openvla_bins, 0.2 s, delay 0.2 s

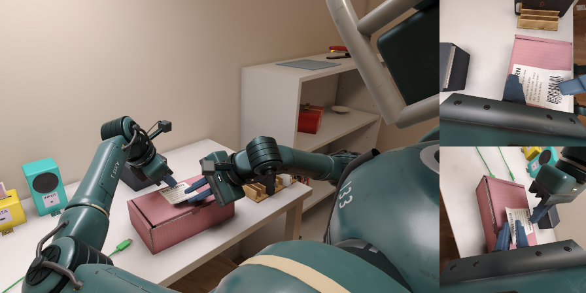R -64 112 682, -72 45 52, -41 -89 21, 12. L -126 91 756, 38 57 73, 57 47 -67, 0. Base. Camera 485, -2 -91 -42

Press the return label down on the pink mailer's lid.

139 134 115 128 128 128 28 128 128 128 128 128 128 1 128 128 128
